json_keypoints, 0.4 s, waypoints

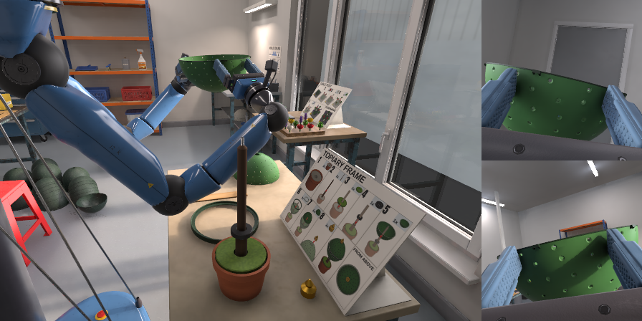R 558 -113 538, 1 86 51, 100 -1 0, 94. L 560 112 538, 0 -87 50, -100 0 1, 94. Base. Camera 98 -830 595, 52 76 -39, 83 -56 1
{"right": {"points": [556.9, -216.8, 477.3, 501.3, -112.6, 538.0, 615.3, -114.0, 537.8]}, "left": {"points": [559.7, 216.3, 478.0, 502.9, 112.2, 537.9, 616.9, 112.1, 537.3]}, "base": [0.0, 0.0, 0.000]}

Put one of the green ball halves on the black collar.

{"right": {"points": [488.4, -213.1, 507.6, 443.4, -103.7, 568.2, 556.7, -116.3, 567.7]}, "left": {"points": [540.7, 224.0, 507.5, 472.8, 126.9, 567.6, 586.2, 114.5, 567.6]}, "base": [-0.1, 0.0, 0.000]}
